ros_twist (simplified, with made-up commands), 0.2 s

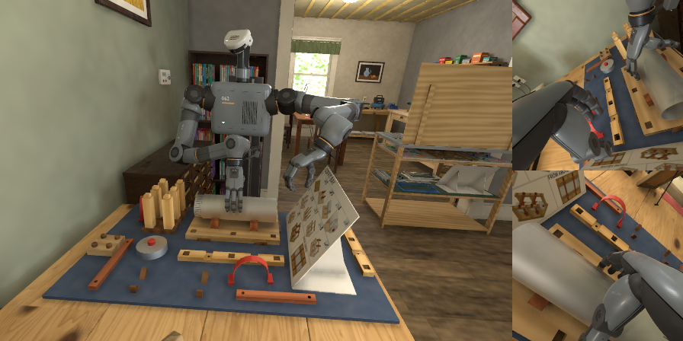R 401 41 858, -34 1 -94, 94 4 -34, 96, tips 17 -25 116, 30 117 116, 6 119 118, -19 119 114. L 541 262 995, 1 -1 -100, -33 95 -1, 45, tips 17 -16 124, 26 -77 125, 6 -77 125, -15 -77 121. Base. Camera 1332 159 1322, -94 -5 -34, -7 100 5

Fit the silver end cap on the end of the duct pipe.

right_twist: {linear: {x: -0.001, y: 0.001, z: 0.020}, angular: {x: 0.00, y: 0.00, z: 0.00}}
right_gripper: {position: 0.096}
right_thumb: {thumb_x: 0.000, thumb_y: 0.000, thumb_z: 0.000}
right_index: {index_x: 0.000, index_y: 0.000, index_z: 0.000}
right_middle: {middle_x: 0.000, middle_y: 0.000, middle_z: 0.000}
right_ring: {ring_x: 0.000, ring_y: 0.000, ring_z: 0.000}
left_twist: {linear: {x: 0.000, y: 0.000, z: 0.000}, angular: {x: 0.00, y: 0.00, z: 0.00}}
left_gripper: {position: 0.045}
left_thumb: {thumb_x: 0.000, thumb_y: 0.000, thumb_z: 0.000}
left_index: {index_x: 0.000, index_y: 0.000, index_z: 0.000}
left_middle: {middle_x: 0.000, middle_y: 0.000, middle_z: 0.000}
left_ring: {ring_x: 0.000, ring_y: 0.000, ring_z: 0.000}
cmd_vel: {linear: {x: 0.000, y: 0.000}, angular: {z: 0.00}}
